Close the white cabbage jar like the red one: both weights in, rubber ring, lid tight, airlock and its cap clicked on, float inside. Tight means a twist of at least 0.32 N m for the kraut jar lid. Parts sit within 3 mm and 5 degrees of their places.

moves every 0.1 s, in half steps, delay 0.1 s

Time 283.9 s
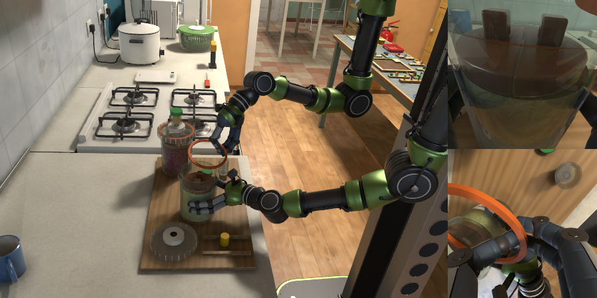C531 R508648494479596484578527557000t500496637i512499641m488500642e615616535 L491669467401516507507501600097t500557645i512443647m488443647e616615427

R501492504479490524500i500489494m500487493
R501492506479490524500t500513494
R501492506479488524500i500488493m500486492
R501492506479488522500t500513493i500487493
R499492506479488522500t500513493
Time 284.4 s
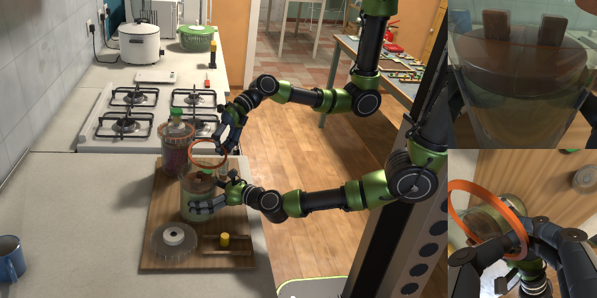C531 R507647495466589469567546558000t500497638i512499642m488500643e622615536 L491669467401516507507501600097t500558645i512444647m488443647e617615427

R499492506479490522500
R498492508479490522500t500514493i500486493m500484491
R498490508477490524500
R500492508477488522500t500514492i500485492
R501492506479488522500t500515492m500483491
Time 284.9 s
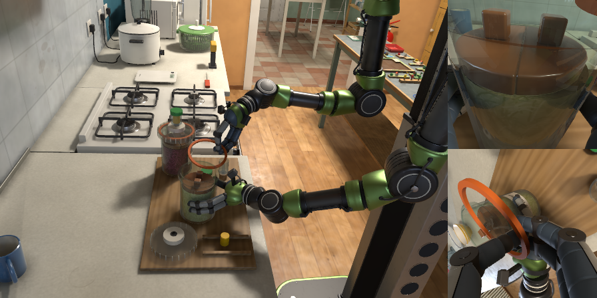C531 R506646495456577454555563554000t500498639i512499643m488500644e626615535 L491669467401516506507501600097t500557645i512444647m488443647e617615427

R501492506482490521500i500485491
Rm500483490
R502492502492496509500t500515491i500484491
Rt500516491
hold
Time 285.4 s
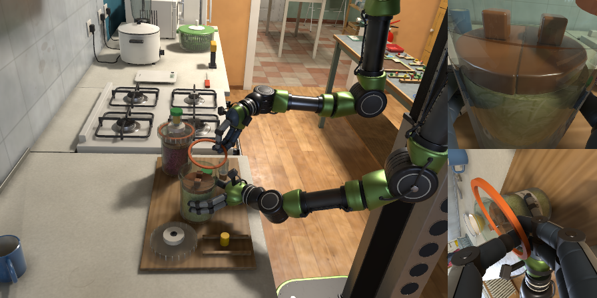C531 R505646496451568445545574551000t500499639i512499643m488500644e627615534 L491669467401516507507501600097t500557645i512444647m488443647e617615427

Ri500483491m500482490
Rm500482489
R506494501498500500500
R505496503493502505500t500516490i500482490m500481489
R508496502485502511500
R508496502480504516500
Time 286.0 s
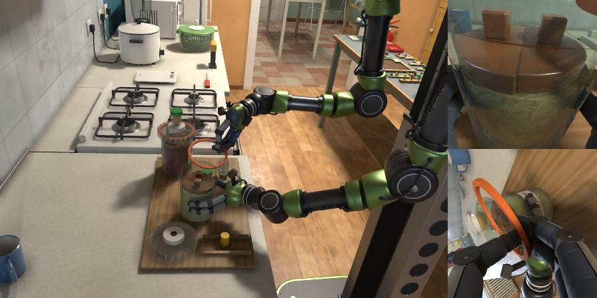C531 R505646496450566444544575549000t500499640i512498644m488499644e627615534 L491669467401516507507501600097t500557645i512444647m488443647e617615427

R510496502478504520500
R510496502477504522500t500517490
R509496504477504522500
R509496504478504520500
R507498504480504518500t500517489i500482489
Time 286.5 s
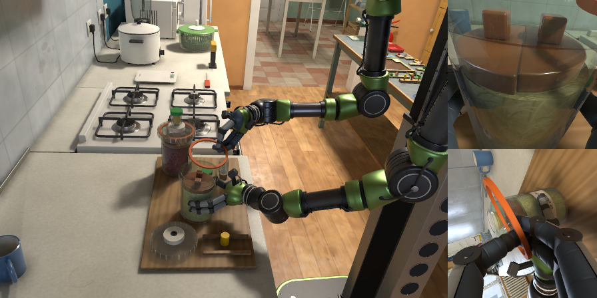C531 R506645496440550437534587536000t500499640i512498644m488499645e629614533 L491669467402516507508501600097t500558645i512444647m488443647e617615427

R507500504485504513500m500481488
R507502504
hold
R508504502m500482489
R508504502t500518489
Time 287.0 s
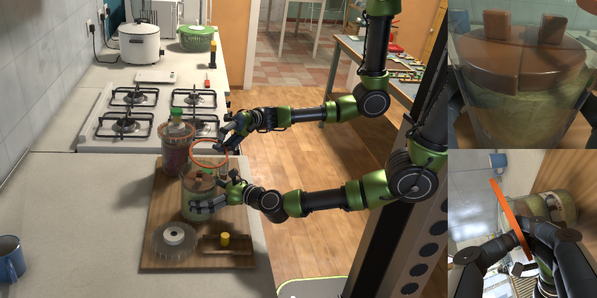C531 R506645496435541435529591529000t500499640i512498644m488498644e630614533 L491669467402516508508501600097t500558644i512444647m488443647e617615427

R508504502
R508506502498500502500
R508506502
R508506502
R508508502
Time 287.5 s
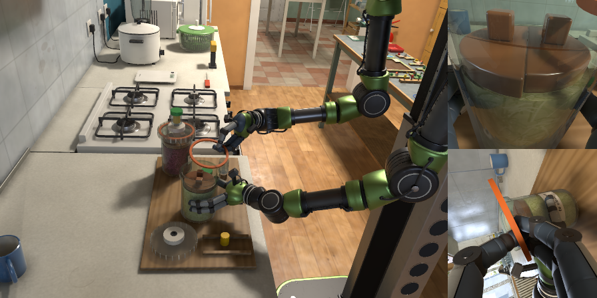C531 R506646496435539435528592528000t500499640i512497644m488497644e629614533 L491669467402516508508501600097t500558644i512444647m488443647e617615427

hold
R507508504
R507508504498500500500
R507510504
Rt500519488
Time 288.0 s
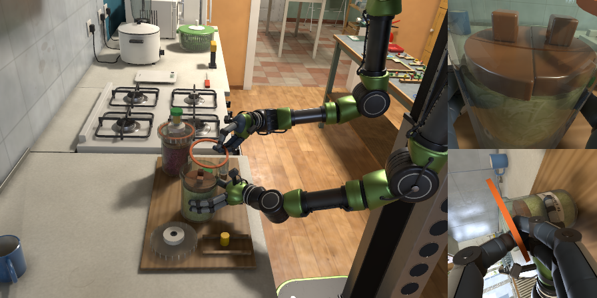C531 R506647496435539435528592527000t500498641i512497644m488496644e629614533 L491668467401515508508502600097t500558644i512444647m488444647e617615427

R510510502500500502500
R510510502
hold
R507508504
R507508504498500500500
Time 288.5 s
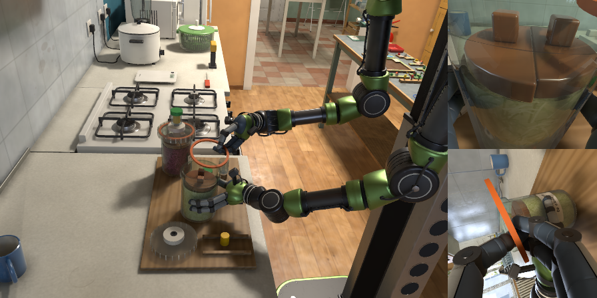C531 R506647496434538435527592527000t500498641i512497644m488496644e629614533 L491668468401515508508503600097t500558644i512444647m488444647e617615427

hold
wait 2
R508504502500500500500
Rt500516491i500485492m500486492
Rt500518488i500484490m500485490
L495500493
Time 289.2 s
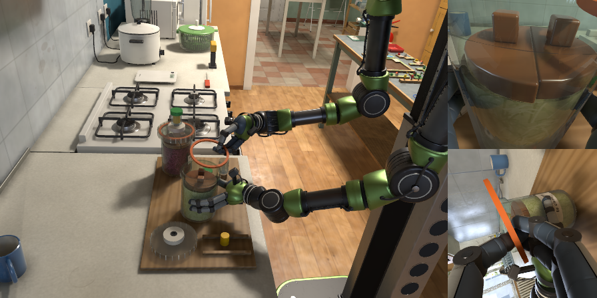C531 R506648496434538435527592527000t500498641i512497644m488496644e629614533 L491668468401515507508503600097t500558644i512444647m488444647e617615427

Rt500517488i500485490m500486491
R507504504t500516488m500487491
Rt500517487
Rm500487490
Rt500517488i500487491m500488491
hold
Rt500515489i500488492m500490493
Rm500489493
Rt500515488i500488492
hold
Rt500514490i500490494m500491494
Rt500514489i500490493m500491493
hold
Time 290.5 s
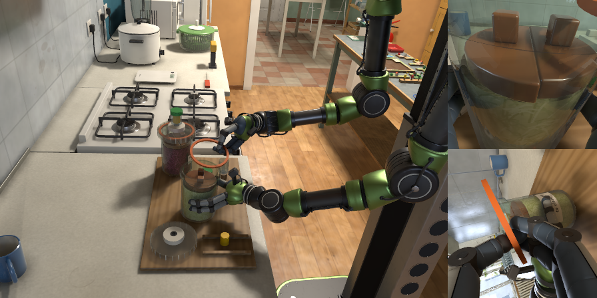C531 R506648496434539435528592527000t500496638i512495642m488494641e629614533 L491668468401515508508502600097t500558644i512444647m488444647e617615427

Rt500513490i500492494m500493494
Rt500515489i500491493m500492494
Rt500515490i500491494
hold
Rt500513492i500492496m500493496
Rt500514490i500490494m500491494
Rm500491495
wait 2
Rt500514491i500491495m500492495 Lt500466499i500526500
Rt500514490i500491494
Ri500491495
hold
Ri500491494
Rt500514491i500491495
Rt500514490i500491494
Rt500511493i500494497m500494497
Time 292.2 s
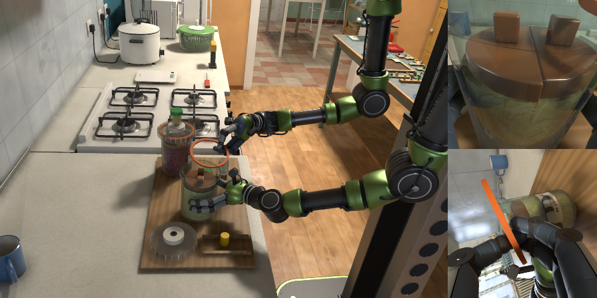C531 R506648496434538435528592527000t500496637i512496642m488494641e629614533 L491668468401515507508502600097t500559644i512445647m488444647e617615427

R507500504t500507496i500499499m500500499
R506496501t500495502i500511504m500512504
R506494501t500485506i500522507m500523507
R506490499t500483506i500522506m500523507
R504488499t500488505i500515504m500516504
R501488496t500496502i500505500m500506500
R499488496t500502501i500500499m500500499
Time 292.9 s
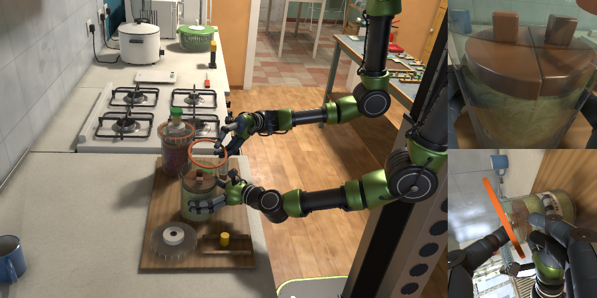C531 R506647496434538435528592527020t500480644i512517648m488517649e630614533 L491669467401516507507501600097t500558644i512444647m488444647e616615427

R499490496i500498499
R501492496t500503500m500498499
Rt500502500
Ri500499500
R502498498t500502501i500499500m500499500
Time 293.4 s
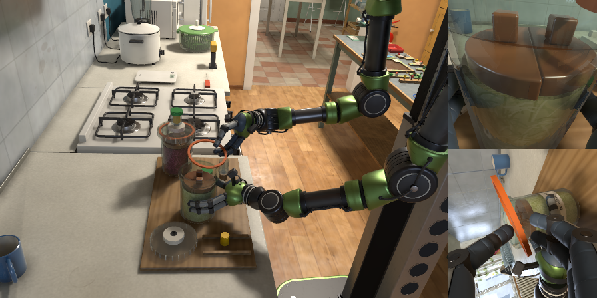C531 R506645496434538435527592526017t500482645i512517647m488516647e630614533 L491669467401516506507501600097t500558644i512444647m488444647e616615427

Rm500499500
Ri500499500m500499500
Ri500499499m500499500
Rt500501500i500498499m500499500
hold
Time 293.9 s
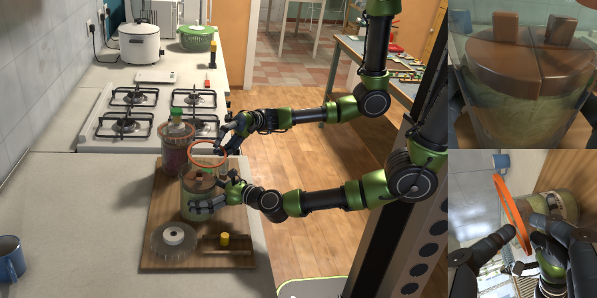C531 R506645496434538435527592526014t500484645i512515647m488515647e630614533 L491669467401516506506501600097t500558644i512444647m488444647e616615427

hold
hold
R500500498
hold
hold
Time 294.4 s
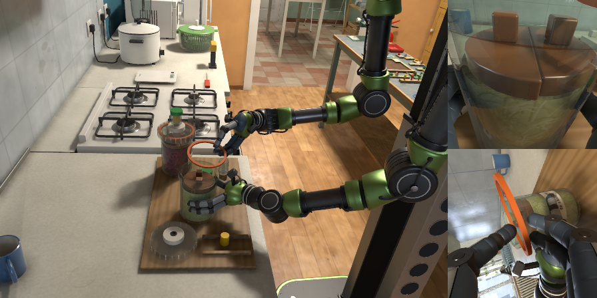C531 R506645496434538435527592526012t500485645i512514647m488515647e630614533 L491669467401516506507501600097t500558644i512444647m488444647e616615427

R502500498
hold
hold
hold
hold
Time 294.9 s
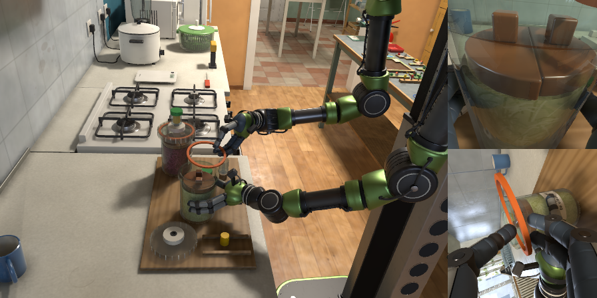C531 R506646496434538435527592526012t500485645i512514647m488515647e630614533 L491669467401516506506501600097t500558644i512444647m488444647e616615427

hold
hold
hold
hold
hold
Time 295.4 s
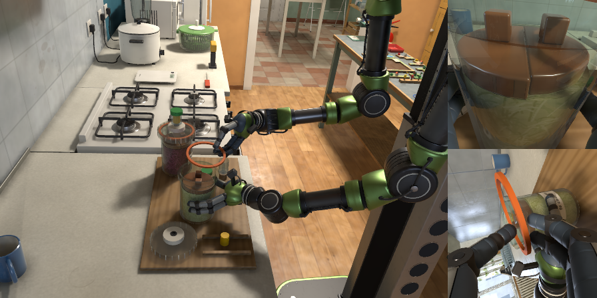C531 R506646495434538435527592527012t500485645i512514647m488515647e630614533 L491669467401516506506501600097t500558644i512444647m488444647e616615427

hold
hold
hold
hold
hold
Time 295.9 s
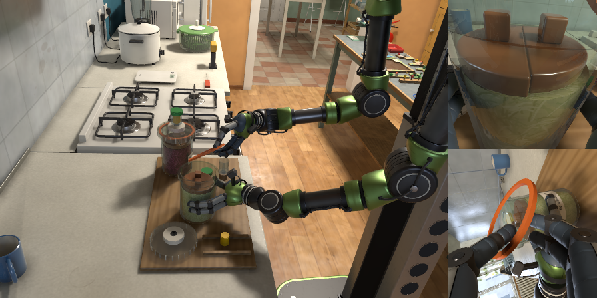C531 R506646495434538435527592527012t500485645i512514647m488515647e630614533 L491669467401516506506501600097t500558644i512444647m488444647e616615427

hold
hold
hold
hold
hold
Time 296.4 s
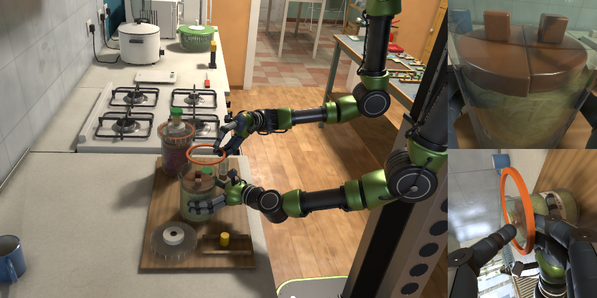C531 R506646495434538435527592527012t500485645i512514647m488515647e630614533 L491669467401516506506501600097t500558644i512444647m488444647e616615427

R504500501t500502500i500498500m500497500
R504502501t500505500i500495500m500494500
R504504501
R504504501t500505500i500495500m500494499
R504504501t500505500i500495500m500494499
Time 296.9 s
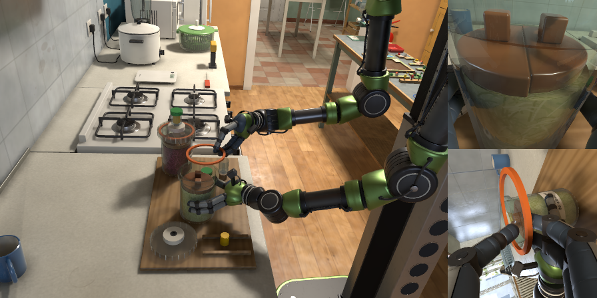C531 R506646496434538435527592527005t500489645i512511647m488510647e630614533 L491669467401516506506501600097t500558644i512444647m488444647e616615427

Rt500505500i500495500
R504502501t500502499i500498499m500498499
Rt500503498i500497498m500497499
Rt500503499i500497499
hold
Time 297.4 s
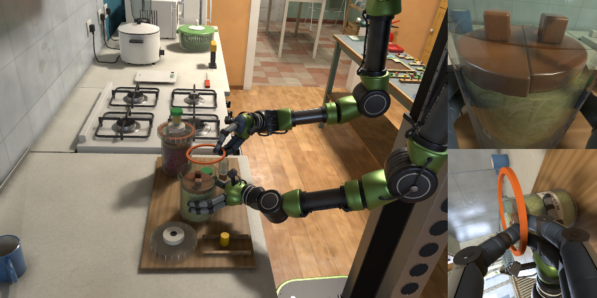C531 R506647496434538435527592527000t500494645i512506646m488505646e630614533 L491669467401516506506501600097t500558644i512444647m488444647e616615427

hold
hold
R503498496
R504498493
R504498491
R502498490
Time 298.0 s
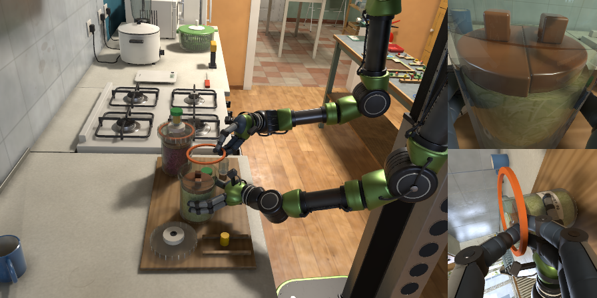C531 R506647495434538435527592527000t500495645i512505646m488505646e630614533 L491669467401516506506501600097t500558644i512444647m488444647e616615427

R502498490t500502499
R502498490
R502498488
R504498489
R504500489
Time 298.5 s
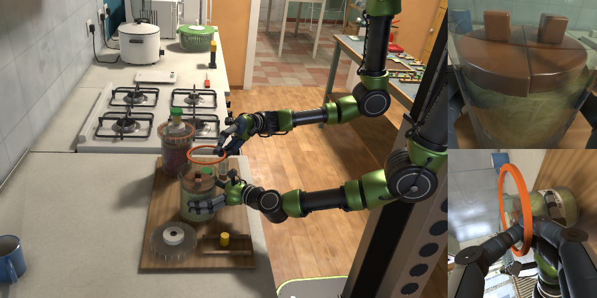C531 R506647494434538435527592526000t500495645i512505646m488505646e630614534 L491669467401516506506501600097t500558644i512444647m488444647e616615427

R504500489
R502500490
R502498490
R502498490
R504498489
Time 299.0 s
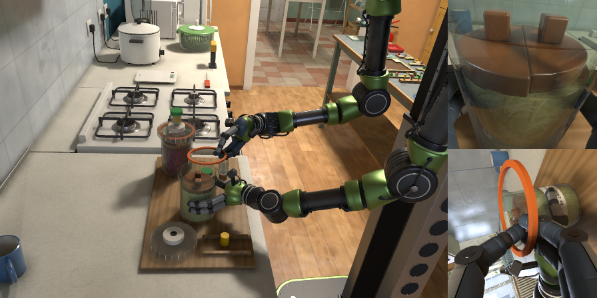C531 R506647491434538435528592527000t500495645i512505646m488505646e630614535 L491669467401516506506501600097t500558644i512444647m488444647e616615427

R504498489
R504498491
hold
R503498496
hold
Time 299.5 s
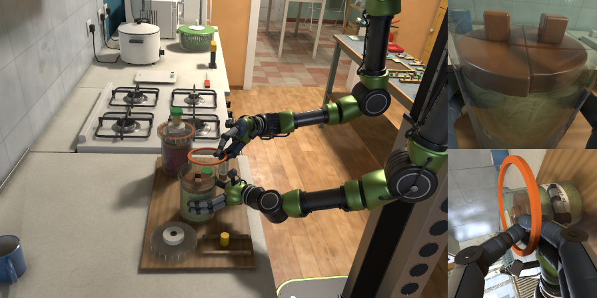C531 R507647490434538435527592527000t500495645i512505646m488505646e630614535 L491669467401516506506501600097t500558644i512444647m488444647e616615427

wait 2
Lt500483501i500513501m500515501
Lt500499500i500500501m500500501
Lt500501500i500499500m500499500
Lt500503500i500498500m500498500
Lt500503500i500497500m500497500
Lt500509500i500492500m500493500
Lt500511501i500489500m500490500
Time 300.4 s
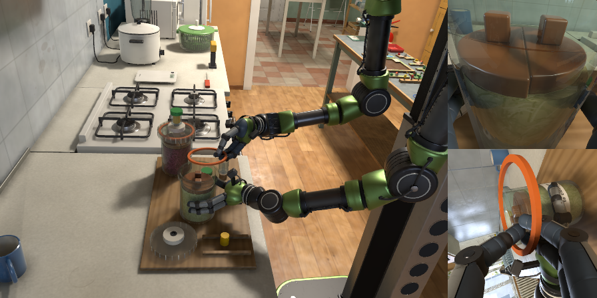C531 R507647489434538435527592527000t500495645i512505646m488505646e630614535 L491668467401516506506500600106t500562644i512440648m488439647e616615427

Lt500507501i500493499m500493500
hold
hold
L513498498
L529494498
L554490497
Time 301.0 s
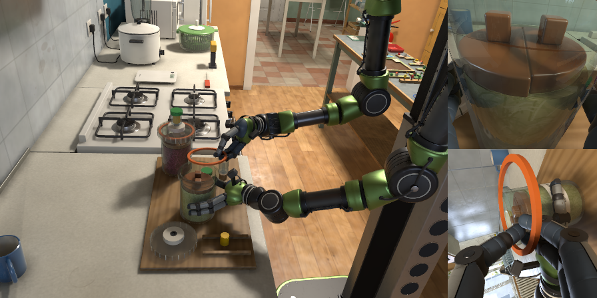C531 R507647489434538435527592527000t500495645i512505646m488505646e630614535 L491668467401516506506500600123t500571645i512431647m488431647e616615427

L578486496
L589486494
L581486494
L558490495
L533494499
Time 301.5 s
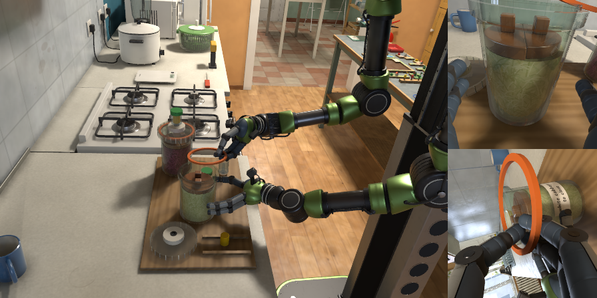C531 R507647489434538435527592527000t500495645i512505646m488505646e630614535 L505666466401516506506500600123t500571645i512431647m488431647e630616423

hold
hold
hold
hold
hold
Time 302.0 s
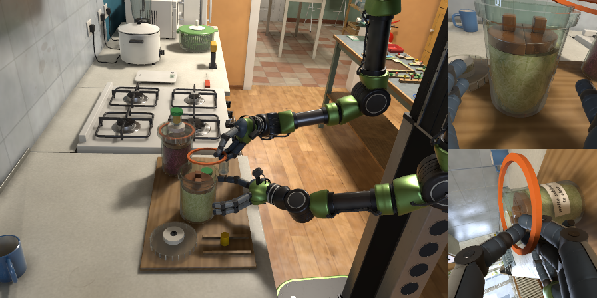C531 R507647489434538435527592527000t500495645i512505646m488505646e630614535 L508666466401516506506500600123t500571645i512431647m488431647e634615422

L510492490485506505500t500491500i500508500m500507500
L518486479470512508500t500487500i500512500m500511500
L524476470452520513500t500488500i500512500m500511499
L528468465440524514500t500488500i500511500m500510499
L528464463427528516500t500488500i500512500m500511500
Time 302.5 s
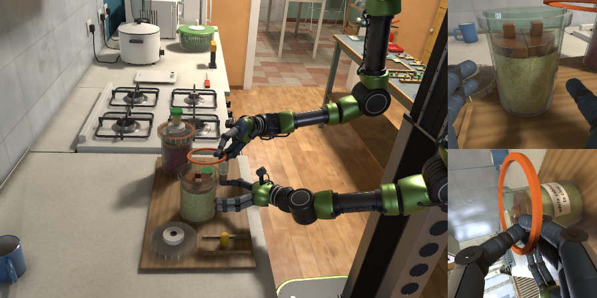C531 R507647489434538435527592527000t500495645i512505646m488505646e630614535 L510663463401512511513517598098t500558645i512443647m488442647e637615422

L524460464419532516500t500488500i500512500m500512500
L517460469413534515500t500488500i500512500m500512500
L508458471412536513500t500488500i500512500m500512500
L501456476410536512500t500488500i500512500m500512500
L495456476408538512500t500488500i500512500m500512500
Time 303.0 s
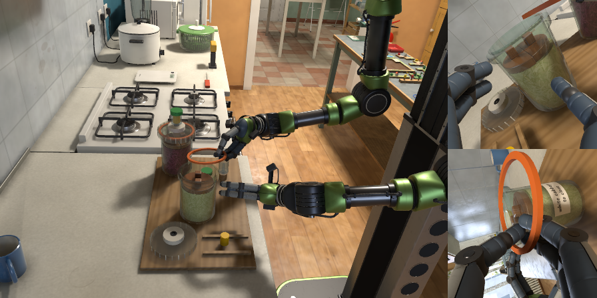C531 R507647489434538435527592527000t500495645i512505646m488505646e630614535 L514655457405512527528566569063t500540645i512461647m488459647e645614423

L491454482408538512500t500488500i500512500m500512500
L489454483408540512500t500488500i500512500m500512500
L486454487410542512500t500488500i500512500m500512500
L484454491412546511500t500495500i500506500m500511500
L481454492414550511500t500495500i500506500m500505500
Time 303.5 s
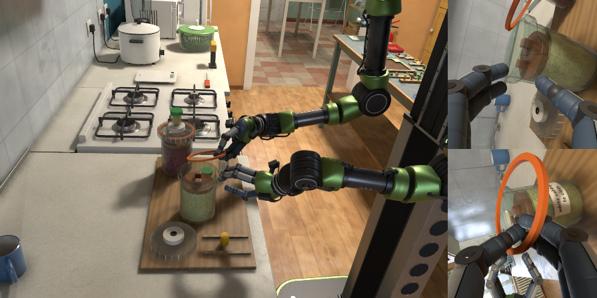C531 R507647489434538435527592527000t500495645i512505646m488505646e630614535 L512647455413526542532594508027t500522646i512478647m488477647e642614423

L480452496416552510500t500499500i500501500m500501500
L478454500417554508500t500492497i500506498m500504498
L477454501419558506500t500498500i500502500m500503500
L476456505422560504500t500494498i500506499m500506499
L474458509424564501500t500489496i500509497m500509497
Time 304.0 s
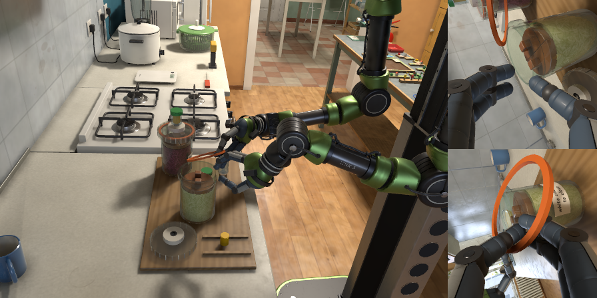C531 R507647489434538435527592527000t500495645i512505646m488505646e630614535 L508639454428548551517583446016t500516645i512483646m488483646e630616424

L470460516427568499500t500502501i500499500m500499500
L467464522431570496500m500497501
L463468529434574495500m500495502
L462474535438576494500
L461478541440580492500
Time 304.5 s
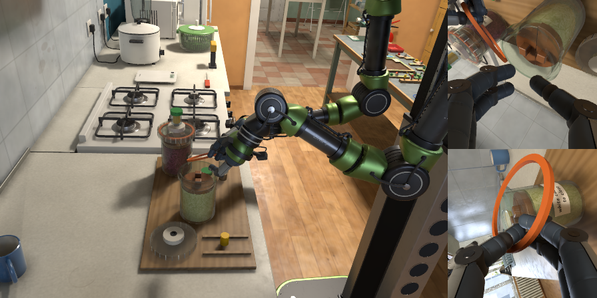C531 R507647489434538435527592527000t500495645i512505646m488505646e630614535 L502632458453573550483548414017t500517645i512484646m488484646e611615428

L458484547443582490500
L457488552445584491500
L456492556447584489500
L457496559449586490500
L459498561451586490500
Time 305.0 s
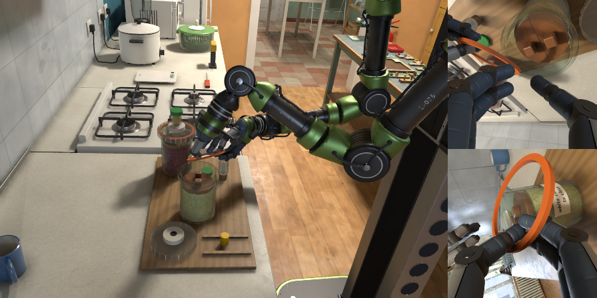C531 R507647489434538435527592527000t500495645i512505646m488505646e630614535 L493631468484592535438518424018t500518645i512483646m488483646e592609435

L461502563453588492500
L464506566453588492500
L470512567455588493500
L475514564454584495500
L483514556462572496500
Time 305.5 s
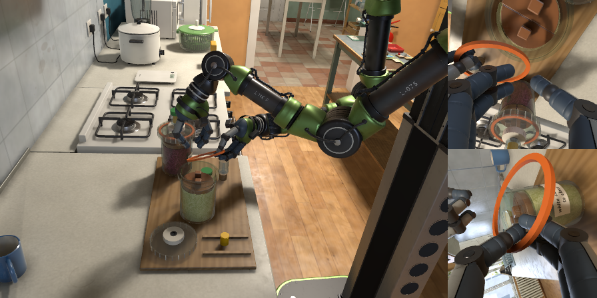C531 R507647489434538435527592526000t500495645i512505646m488505646e630614535 L486632480503600506405505469018t500518645i512483646m488483646e578600446

L489512545470558498500
L494508527482536500500
hold
hold
L502498498500502500500
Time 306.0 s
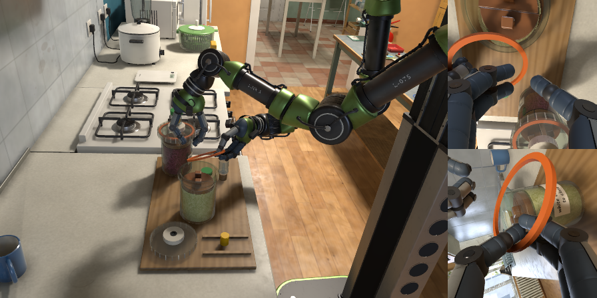C531 R507647490434538435527592526000t500495645i512505646m488505646e630614535 L484634487504599488400504500018t500518645i512483646m488483646e574595453

hold
hold
L500516508487506495500
L496534518471512490500
L494554527457518483500
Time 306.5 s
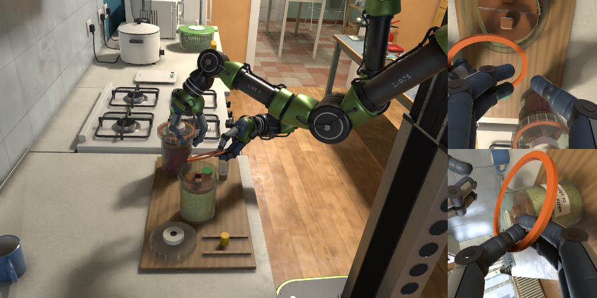C531 R507647489434538435527592526000t500495645i512505646m488505646e630614535 L484635487505599485400505501018t500518645i512483646m488483646e574595453

L494564529451520482500
L498564518460516486500
L504560503473510491500
L509550487
L509540484
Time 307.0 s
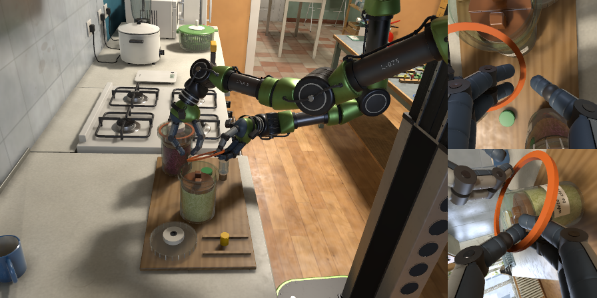C531 R506647490434538435528592526000t500495645i512505646m488505646e630614535 L483647491512590459402517509018t500518645i512483646m488483646e566582464

L507524485500502500500
hold
hold
hold
hold
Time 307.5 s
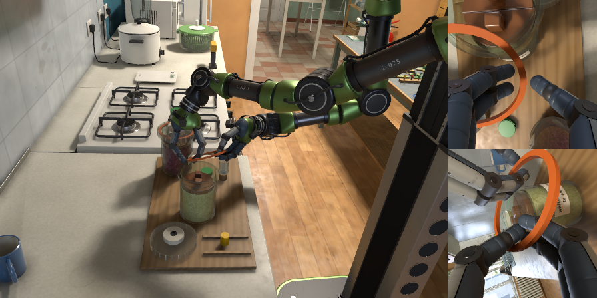C531 R507647489434538435527592526000t500495645i512505646m488505646e630614535 L483652489512590458402517509018t500518645i512483646m488483646e566582464

hold
Lt500496500i500503500m500504500
Lt500495500i500504500
Lt500495500m500504500
Lt500495500i500504500m500505500
